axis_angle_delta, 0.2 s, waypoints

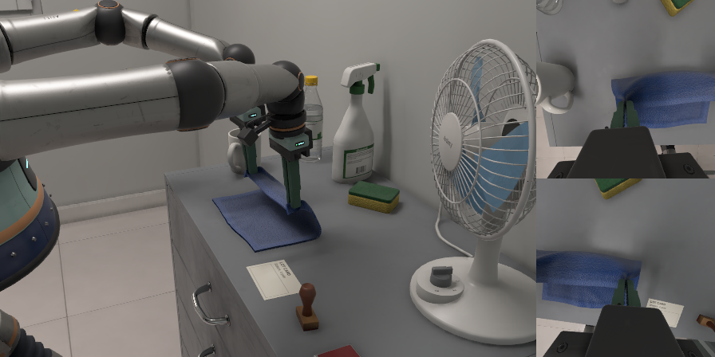R 579 -30 76, 10 1 -99, 7 -100 0, 3. L 563 148 78, 11 1 -99, 6 -100 0, 3. Camera 193 -833 513, 35 84 -40, 92 -39 -1

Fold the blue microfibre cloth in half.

right position: -0.6 0.0 -0.4; rotation: 0.13 0.99 0.01 1.4; gripper: 0.2
left position: -0.4 0.0 -0.4; rotation: -0.31 0.95 0.02 1.2; gripper: 0.0
